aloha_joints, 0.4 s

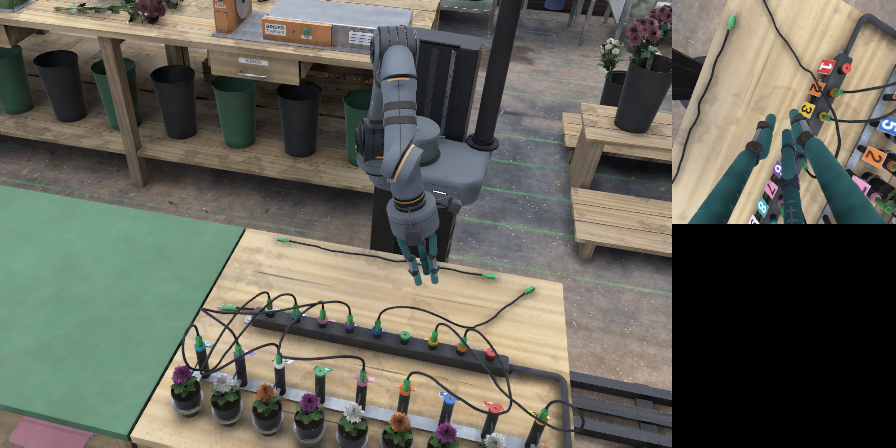R joints 19 -44 13 124 11 48 10, 455 148 949, -4 27 -96, 27 93 25, 26. Torso joints 731. Base. Camera 1415 286 1861, -73 -27 -63, -36 93 2
[0.331, -0.763, 0.234, 2.159, 0.193, 0.833, 0.173, 0.20, 0.731, 0.000, 0.000, 0.000]

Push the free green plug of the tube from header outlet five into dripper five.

[0.213, -0.692, 0.363, 2.010, 0.168, 1.086, 0.347, 0.20, 0.731, 0.000, 0.000, 0.000]
